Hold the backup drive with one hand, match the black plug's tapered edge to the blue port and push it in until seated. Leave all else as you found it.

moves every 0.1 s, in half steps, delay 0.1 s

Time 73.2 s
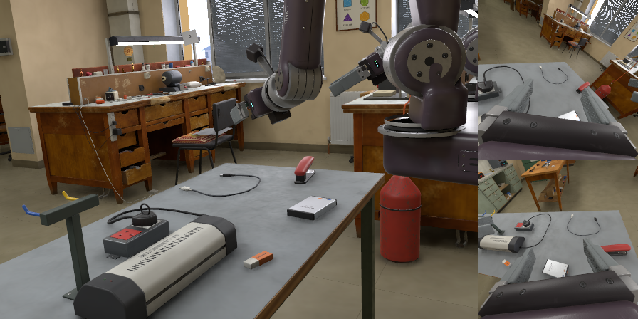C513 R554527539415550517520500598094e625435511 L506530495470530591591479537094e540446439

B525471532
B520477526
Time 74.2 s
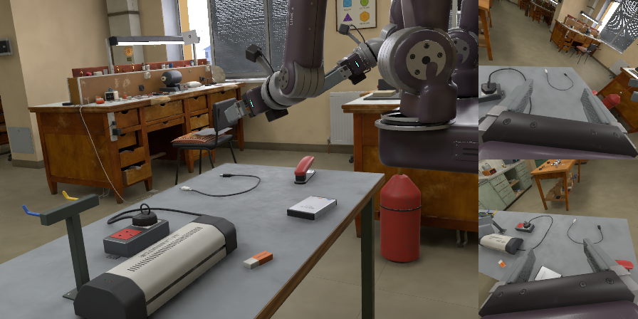C513 R547526548414550510512500599094e620435528 L503530500462530588587479545094e541446448

hold
hold
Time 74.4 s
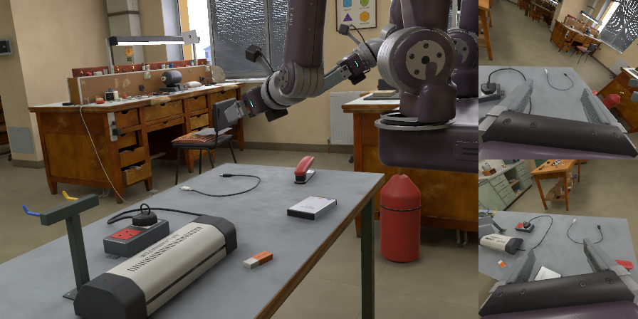C513 R547527549414550510512500599094e620435528 L503530501462530588587479545094e541446448

hold
R502502499 L502502499
R500512500e500512500 L500512500e500512500
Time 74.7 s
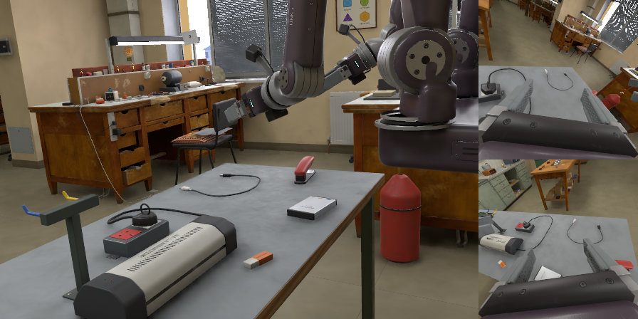C513 R547526549414550510512500599094e620435528 L503530500462530588587479545094e541446448

R500526500e502528499 L500526500e502528499
R500540500e498540501 L501540502e498540501
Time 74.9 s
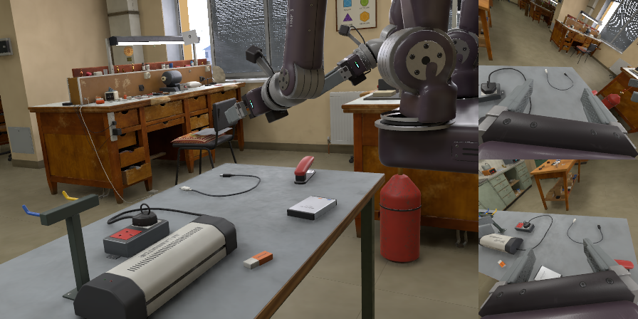C513 R547529549414550510512500599094e619438528 L503532500462530588587479545094e541449448

R501550502e490546507 L501550502e491550502
R501554502e490550507 L500554500e491552502
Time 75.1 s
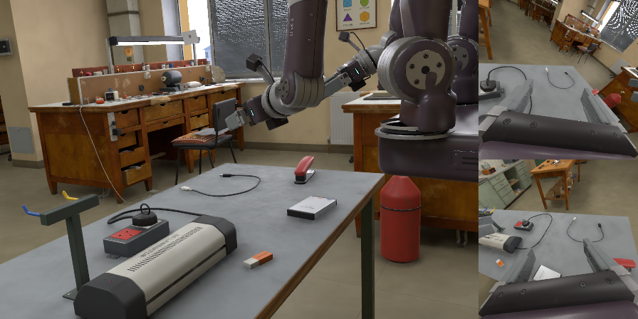C513 R547533549414550510512500599094e618443529 L503537500462530588587479545094e540455448

R500550500e497548502 L502550499e497550500
R502544499e502546499 L502544499e502544499
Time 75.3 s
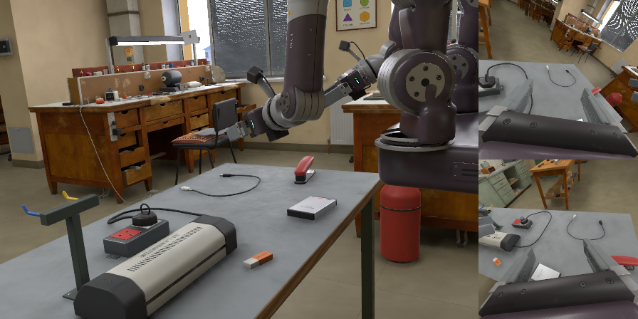C513 R547540549414550510512500599094e618448529 L502543500462530588587479545094e540460448

R502542499e502544499 L502542499e503542500
R503542500e502544499 L502542499e500544500
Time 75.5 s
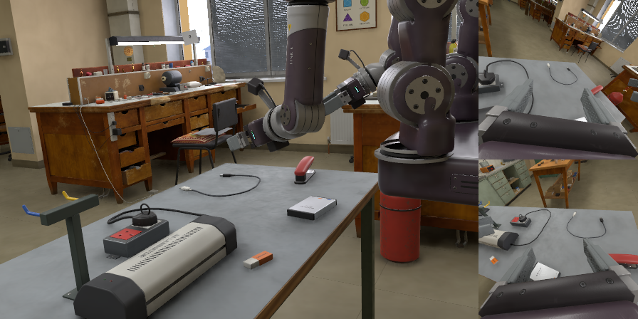C513 R547543549414550510512500599094e618450529 L503547500462530588587479545094e540463448

R503542500e502542499 L501542502e500542500
R500538500e503540498 L501538502e503540500
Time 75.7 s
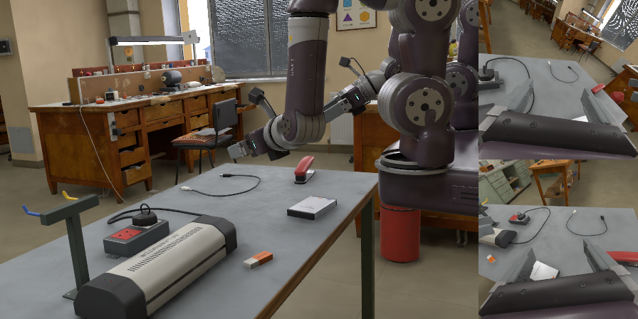C513 R547548549414550510512500599094e618455529 L503552500462530588587479545094e540467448

R500528500e511536492 L502528499e512532499
R502514499e513522490 L502514499e513518498
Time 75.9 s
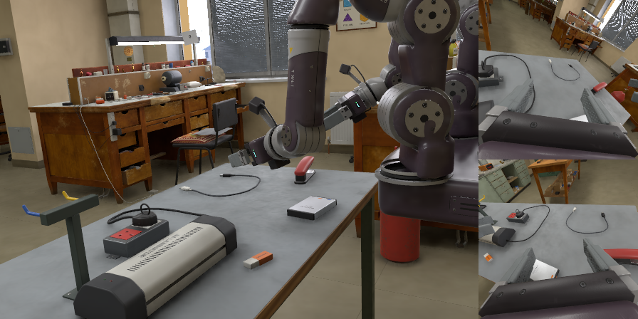C513 R547553549414550510512500599094e619461528 L503557501462530588587479545094e541473448

Le507508500
hold
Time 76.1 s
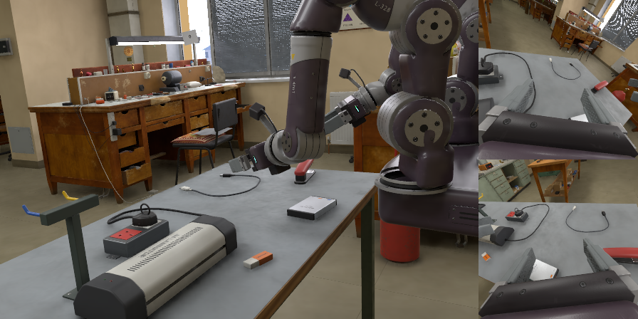C513 R547554548414550510512500599094e620462527 L503558500462530588587479545094e542474448

hold
hold
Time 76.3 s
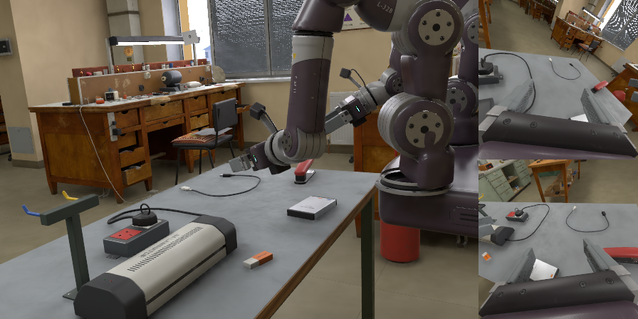C513 R547554548414550510512500599094e620462527 L503558500462530588587479545094e542474448

R479506528500502500497 L510506507491508502500
R456512555499502498493 L522514513484516505500
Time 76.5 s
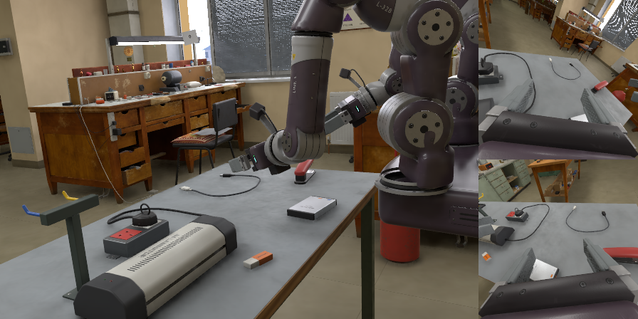C513 R546554549414550510512500599094e618463529 L503558500463530588587479544094e542474448

R439518575499504496500 L531522522478524507500
R429518585500504497497 L535526524475528506500
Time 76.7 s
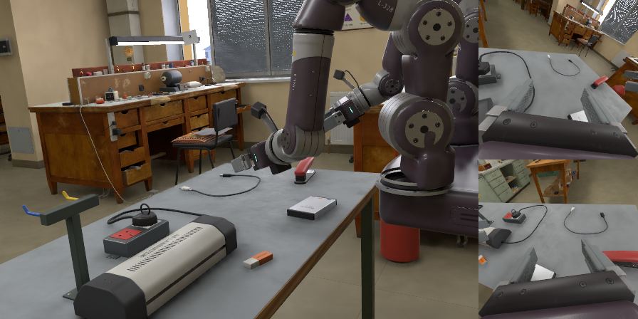C513 R540556556415551510512501599087e611464534 L506560502468536588591484539094e543473449

R427518589499504498500 L539528523475532506500
R427518589499506498497 L542528524478536507500
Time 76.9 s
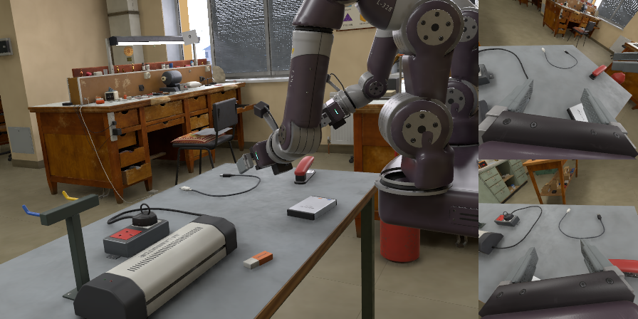C513 R534557563415552511513500599084e608466538 L508562504474542587594489533094e544472450

R427518589500506497500 L542530524479538505500
R427518589502506499496 L541530522482538506500
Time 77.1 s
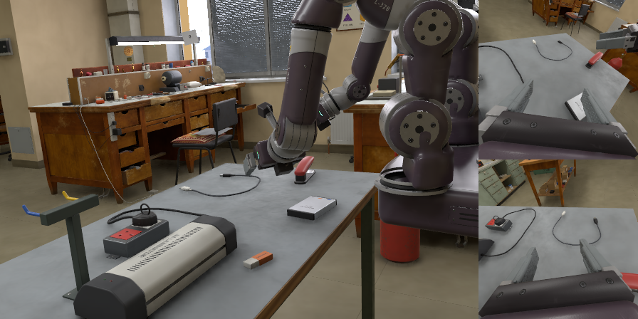C513 R524560575416553512515501599081e598471547 L514566508487550586598494518094e543472453

R428518588502506499500 L541528522486540505500
R428516588502506499497 L541528522488542504500
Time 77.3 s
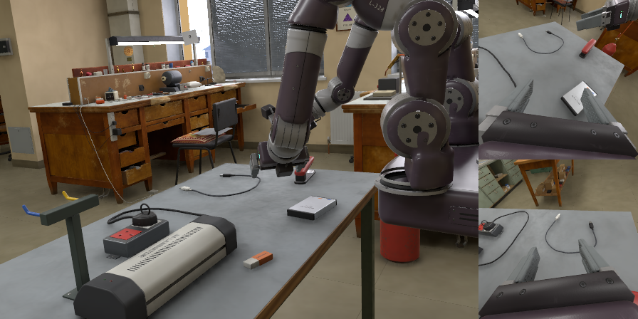C513 R518562582417554513516501599077e595473550 L517569509495554584600497508094e542473454

R428518588500506497500 L541530519490542503500
R428522588499506498497 L541530519494542502500
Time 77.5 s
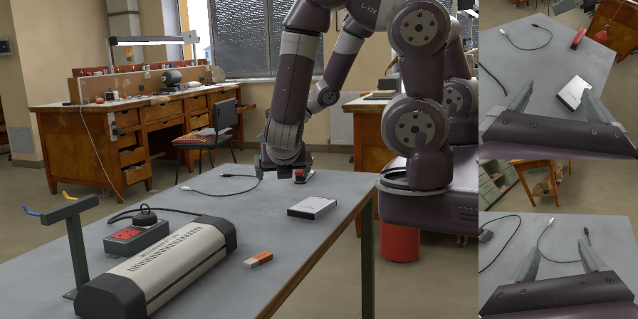C513 R510564591418555515518501598074e589478555 L521572512507558581600498492094e540474457

R429528585500506500500 L539530519497542502500
R432538583502506499496 L537532517498542501500
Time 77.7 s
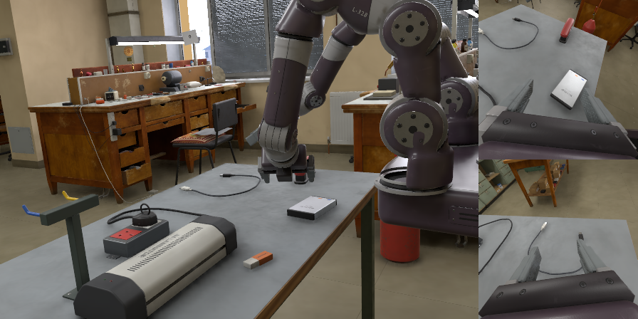C513 R500567603419556516520501598071e581487563 L526576515522561576596499473094e535477461

R438552578502506499500 L536532515502540499500
R445564570502506499497 L532530513506538498500
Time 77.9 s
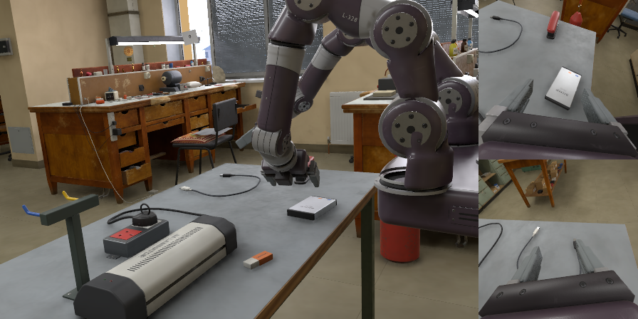C513 R492572612420557517521501598067e576496568 L530580517534561572591499458094e531481465

R459570552500506500500 L526528508506534498500
R475564533500506500500 L519524506506528498500
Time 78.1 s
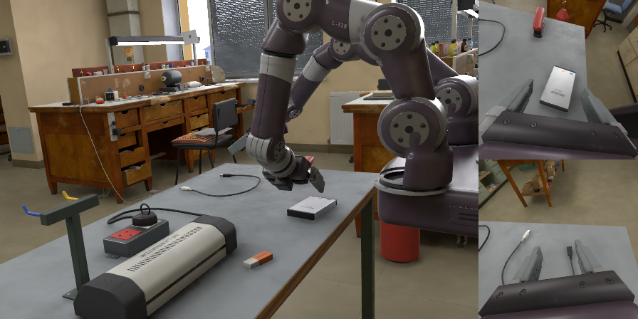C513 R487580619420558518523500597064e572506572 L533583518544559568584499446094e528485468

R489538516 L511514502
L506504498502504499500
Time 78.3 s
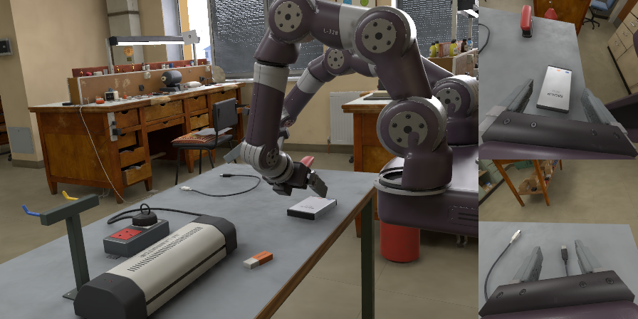C513 R485585621421558519524501597064e571510573 L535585519549558565580500440094e526487470

hold
hold
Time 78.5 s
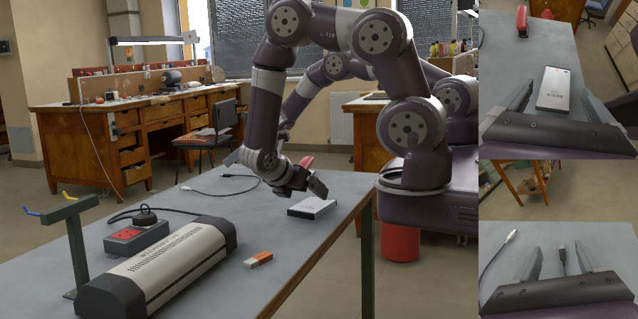C513 R484587622421558520525501597064e571511573 L535586519551557564579500438094e526488470

L500498500
hold
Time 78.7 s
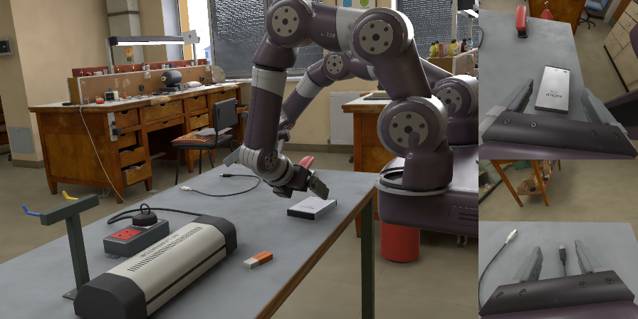C513 R484587622421558520525500597064e571512573 L535586519551557564579500438094e526488470

hold
L502496499
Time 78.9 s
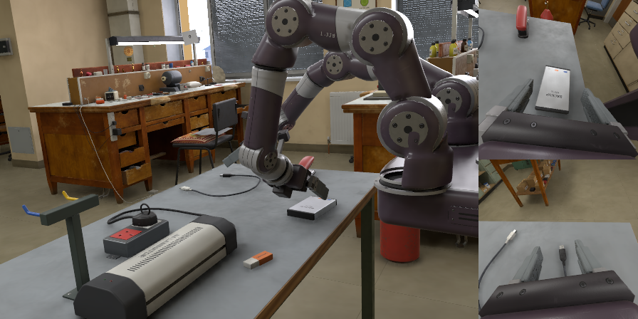C513 R484587622421558520525500597064e570512573 L535586519551557564579499438094e526488470

hold
hold
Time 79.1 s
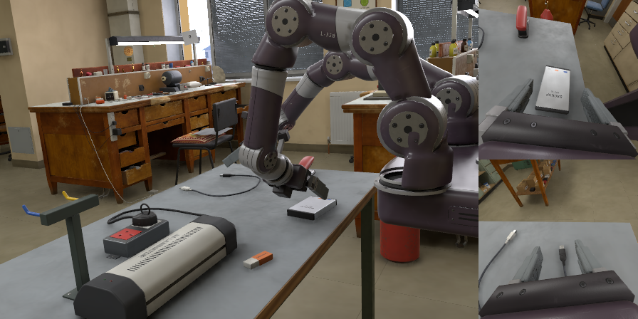C513 R484587622421558520525500597064e571512573 L535586519551557564579500438094e526487470

hold
R491514504500502500470 L507518510500500500496
R483528510 L513536520
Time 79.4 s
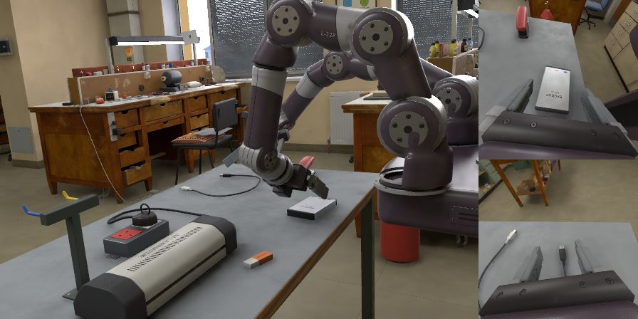C513 R484587622421557520525500597064e570513574 L535586519551557565579500439094e525489471

R483538510 L510544520
R489536506 L507542512
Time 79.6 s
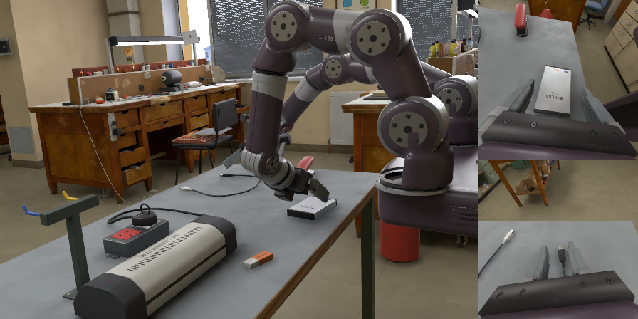C513 R482590623421558521526500597034e569516574 L536589521551557564579499438090e525491473

R497530500 L504534502501500502500
R503522498501502502500 L503524498
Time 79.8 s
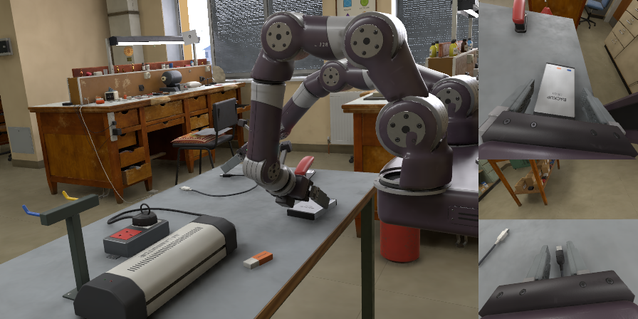C513 R480594624421558521526501597034e568520575 L537594523551557564579499438090e523495475

R503510498 L502514499
L502504499
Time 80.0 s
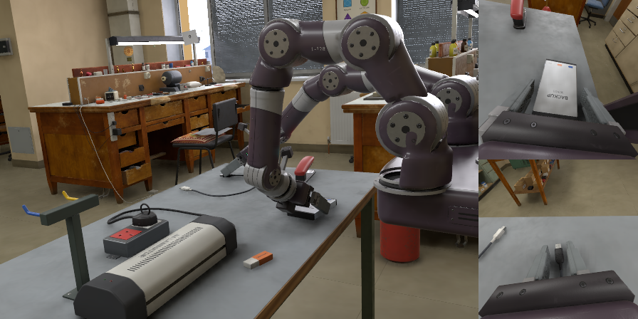C513 R481597624421557521526500597034e568523575 L537597523551557564578500438090e522497476

hold
R502498499
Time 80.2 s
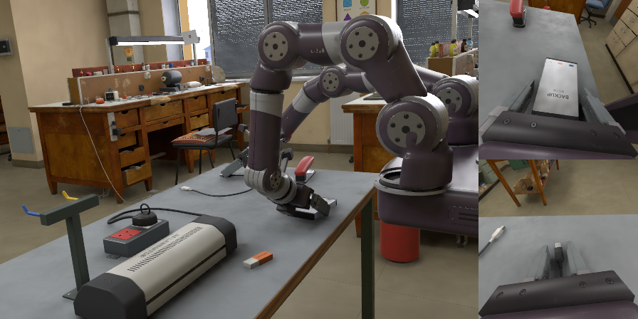C513 R481597624421557522527500596034e568523575 L537598523551557564579500438090e522498476

hold
hold
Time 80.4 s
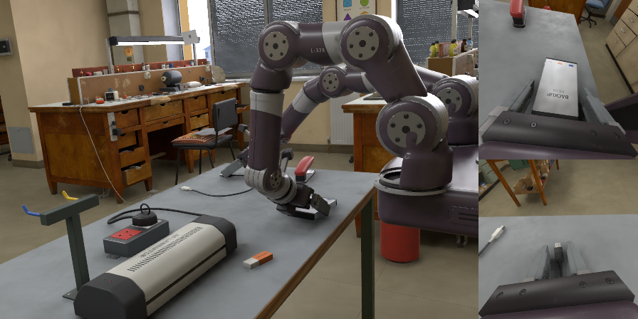C513 R480597624421557522526500596034e568523575 L537598523551557564579500438090e522498476

hold
R503496498
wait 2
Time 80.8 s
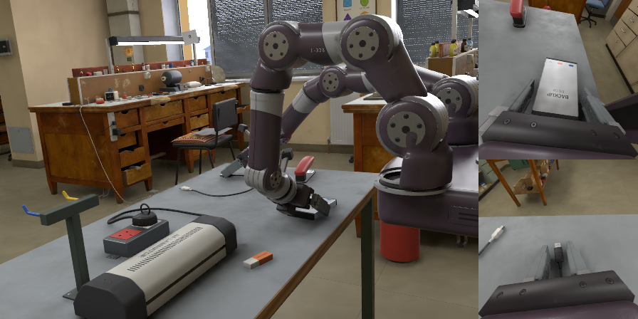C513 R481597624421557522527500596034e568523575 L537598523551557564579500438090e522498476

hold
R500498497500500500496 L502500499500500500496
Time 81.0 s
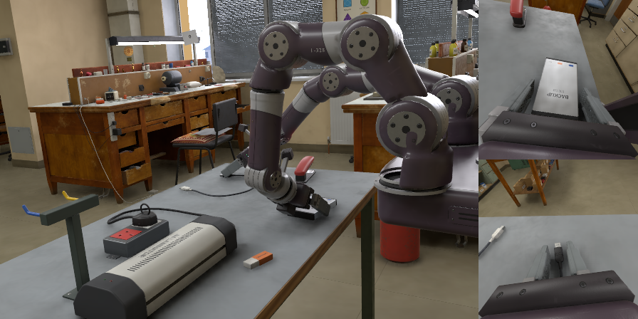C513 R481597624421557522527500596034e568523575 L537598523551557564579500438090e522498476

R499500498500500500466 L502500496500500500460
L500498497500500500460
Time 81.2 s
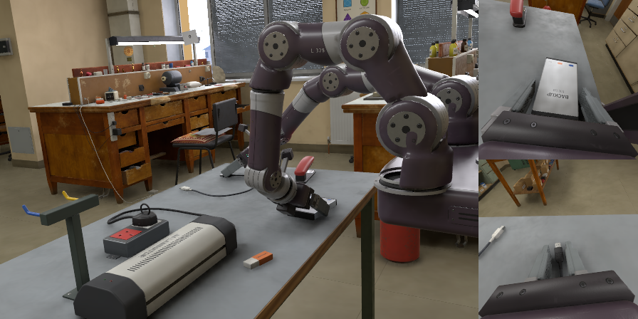C513 R480597624421557522527500596017e568523575 L537598523551557564579500438078e522498476

L502502499498500501490
L503500500500500500490
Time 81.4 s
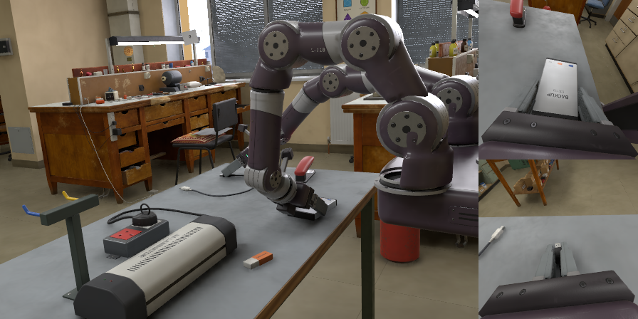C513 R480597624421557522527500596015e568523575 L537598522551557564579500438075e522498476

L503500500500500500490
hold
hold
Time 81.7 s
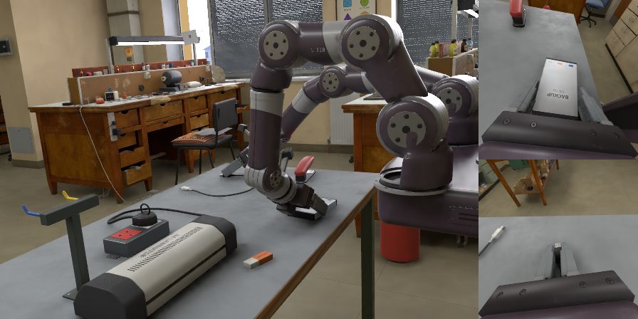C513 R480597624421557522527500596015e568523575 L537598522551557564578500438075e522498476

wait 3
R500464497502498499500
R502428496500494497500
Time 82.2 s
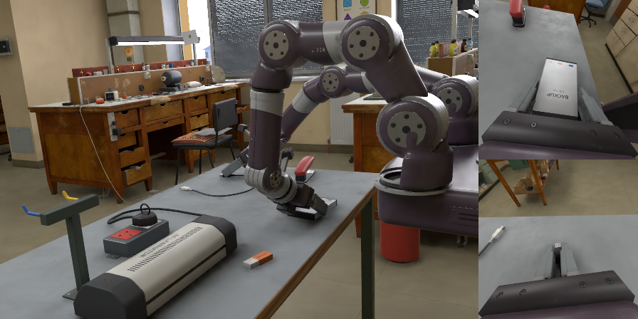C513 R480595624421557521526500597015e568522574 L537598522551557564578500438075e522498476

R507400490500486493500
R517398480500478490500
